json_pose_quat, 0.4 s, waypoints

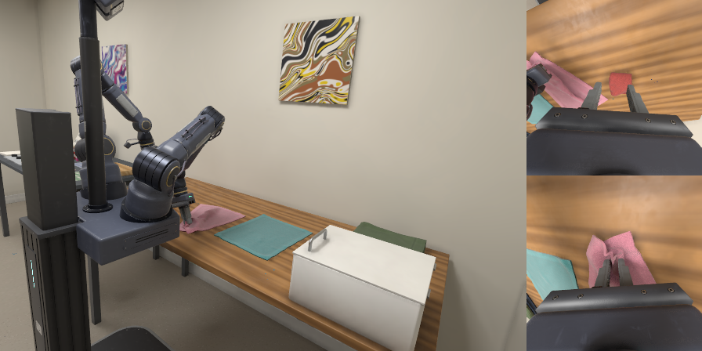R 339 -16 32, 3 -38 -93, -8 92 -38, 14. L 358 278 211, 20 -7 -98, 34 94 0, 46. Base. Camera -452 -973 550, 79 56 -23, 59 -80 8
{"right": {"position": [0.339, -0.016, 0.032], "rotation": [0.008, -0.042, 0.980, -0.192], "gripper": 0.014}, "left": {"position": [0.358, 0.278, 0.211], "rotation": [0.103, 0.173, 0.979, -0.018], "gripper": 0.046}, "base": [0.000, 0.000, 0.000]}

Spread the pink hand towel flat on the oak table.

{"right": {"rotation": [0.009, -0.042, 0.981, -0.191], "gripper": 0.031}, "left": {"position": [0.358, 0.278, 0.212]}}
